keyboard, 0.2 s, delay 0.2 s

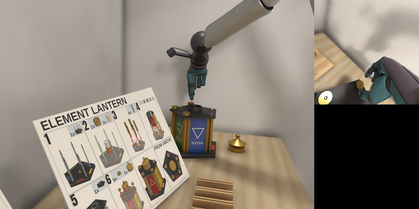R 140 262 1124, 0 100 -1, 4 1 100, 18, tips 15 24 124, 15 70 125, 6 43 74, -10 41 66, -21 39 60. Base. Camera 1255, 1 26 97, 100 -3 0

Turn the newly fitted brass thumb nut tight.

-
